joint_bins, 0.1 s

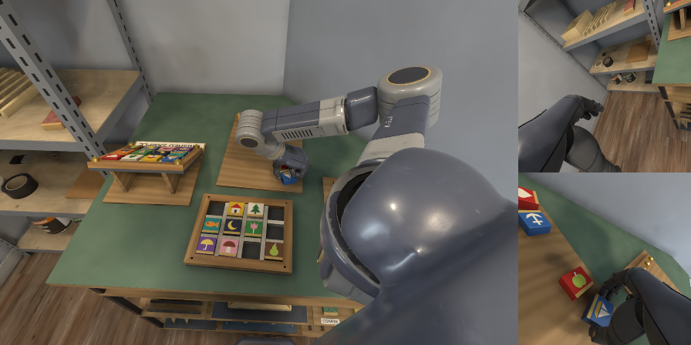R joints 66 89 -113 96 67 -99 150, 379 -443 33, 0 0 -100, -45 -89 0, 46, tips 15 16 125, 24 78 126, 7 77 125, -10 40 66, -21 39 60. L joints 88 63 -54 126 69 -99 20, 373 340 204, 0 0 -100, -100 0 0, 96, tips 15 12 123, 21 -106 124, 4 -106 125, -13 -107 122, -28 -104 102. Torso joints 581. Base. Head -43 49. Camera 90 -53 589, 48 -45 -76, -68 -73 0

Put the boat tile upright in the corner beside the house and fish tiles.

128 128 128 128 128 128 128 101 128 129 128 128 127 128 128 127 128 128 128 128 128 128 128 128 128 128 128 128 128 128 255 128 128 128 128 128 128 128 128 128 128 128 128 128 128 128 128 128 128 128 128 128
